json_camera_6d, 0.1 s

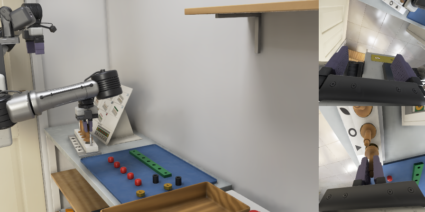R -327 103 1765, 4 97 23, 93 -12 35, 11. L -557 -248 1734, 3 97 22, 60 16 -78, 94. Base. Camera 596, -3 -97 -22
{"right": {"position": [-0.327, 0.103, 1.765], "rotation": [-0.365, -0.200, 0.909, 0.930, -0.116, 0.348], "gripper": 0.011}, "left": {"position": [-0.557, -0.248, 1.734], "rotation": [0.798, -0.159, 0.581, 0.601, 0.160, -0.783], "gripper": 0.094}, "base": [0.000, 0.000, 0.000]}

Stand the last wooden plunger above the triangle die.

{"right": {"position": [-0.327, 0.108, 1.766], "rotation": [-0.365, -0.200, 0.909, 0.930, -0.116, 0.348], "gripper": 0.000}, "left": {"position": [-0.557, -0.248, 1.734], "rotation": [0.798, -0.159, 0.581, 0.601, 0.160, -0.783], "gripper": 0.094}, "base": [0.000, 0.000, 0.000]}
